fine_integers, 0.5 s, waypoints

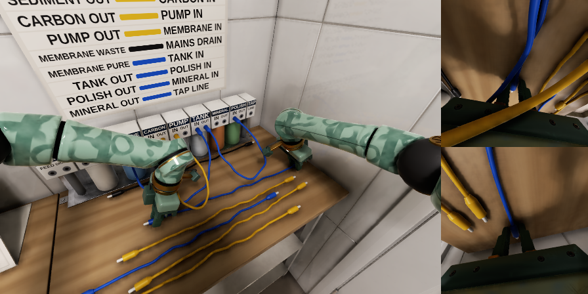R 665 -314 15, 13 -36 -92, 94 35 -1, 21. L 492 145 15, -13 35 -93, -94 -35 0, 17. Base. Head -5 39. Camera 201 -7 489, 77 -6 -63, -8 -100 0
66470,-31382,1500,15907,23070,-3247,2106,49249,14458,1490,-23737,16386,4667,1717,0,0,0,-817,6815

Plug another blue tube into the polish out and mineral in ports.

66515,-31383,1430,15912,23069,-3255,8,49285,14540,1231,-23724,16387,4706,0,-16,-3,-5,-836,6840
